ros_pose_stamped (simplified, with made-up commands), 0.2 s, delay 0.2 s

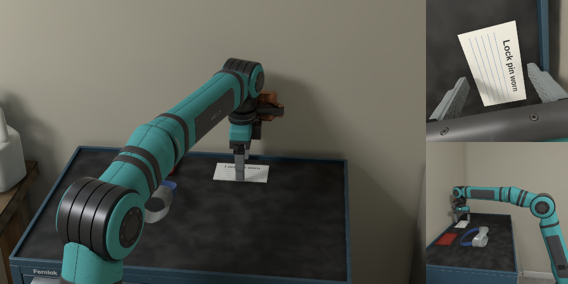R 311 745 25, 0 0 -100, 0 100 0, 87. Camera 473 -690 905, -14 86 -49, 99 14 -3
pose: {position: {x: 0.3112, y: 0.7445, z: 0.0251}, orientation: {x: 0.000, y: -1.000, z: -0.001, w: 0.002}}
gripper: {position: 0.0865}

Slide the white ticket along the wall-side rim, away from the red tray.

pose: {position: {x: 0.3102, y: 0.7443, z: 0.0177}, orientation: {x: 0.000, y: -1.000, z: 0.000, w: 0.000}}
